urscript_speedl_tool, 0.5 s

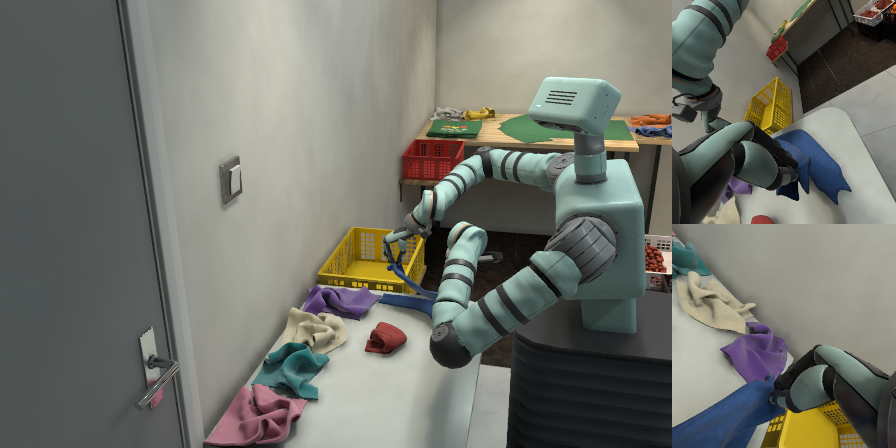R 137 751 1634, -3 100 1, -94 -3 33, 0, tips 12 31 105, 18 42 105, 5 41 106. L 276 752 1466, 0 100 3, 19 3 -98, 0, tips 12 -31 105, 17 -40 105, 6 -40 105. Base. Camera 997, -1 36 93, 100 3 0

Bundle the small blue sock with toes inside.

speedl(in_tool([-0.107, -0.017, 0.076, 0.00, 0.00, 0.00]), a=5) # right
rq_move(255) # right
set_thumb([0.000, 0.000, 0.000]) # right
set_index([0.000, 0.000, 0.000]) # right
set_middle([0.000, 0.000, 0.000]) # right
speedl(in_tool([0.063, -0.084, 0.078, 0.00, 0.00, 0.00]), a=5) # left
rq_move(255) # left
set_thumb([0.000, 0.000, 0.000]) # left
set_index([0.000, 0.000, 0.000]) # left
set_middle([0.000, 0.000, 0.000]) # left
set_base([0.000, 0.000, 0.000])
